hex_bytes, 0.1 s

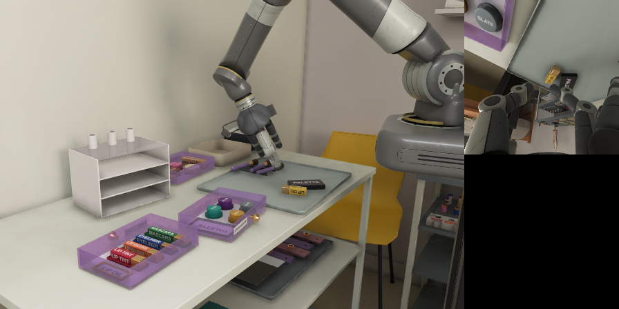R 129 344 1193, 47 88 -7, 1 7 100, 30, tips 0 -28 176, 30 125 157, 0 26 178, -30 124 157. Base. Camera 460, 0 26 96, 100 -1 0

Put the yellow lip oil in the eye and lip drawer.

7F188B8987F77E18E9CCD800800800800800800800800800800800800800800800
